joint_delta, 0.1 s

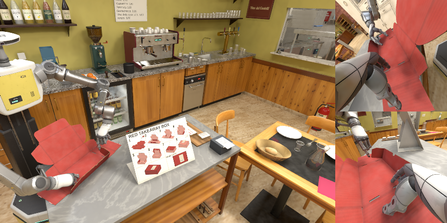R joints 73 44 -129 73 29 37 95, 604 -143 819, -47 44 -76, 71 70 -4, 50, tips 11 4 134, 17 93 136, 7 47 79, -11 44 70. L joints 44 51 -59 104 79 -56 -30, 588 172 856, 0 8 -100, -15 98 8, 71, tips 9 11 133, 16 -106 136, 7 -47 80, -11 -44 71. Torso joints 794. Base. Camera 1434 -615 1723, -36 79 -49, 90 43 3

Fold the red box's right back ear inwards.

R491497504494501499491501t500502500i499504500m500500500r500500500 L467562518533549500440502t500499500i500494498r500500500 B500500500
